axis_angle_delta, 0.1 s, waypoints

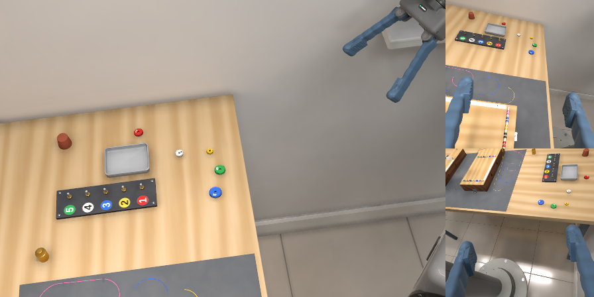R 343 -256 306, 33 69 -64, 87 -49 -8, 124. L 367 318 261, 50 -66 -56, -77 -63 5, 124. Camera 115 507 1193, 34 -44 -83, -83 -56 -4

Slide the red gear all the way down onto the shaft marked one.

right position: 1.7 0.0 -0.4; rotation: 0.69 0.40 -0.60 1.0
left position: 0.0 0.0 0.0
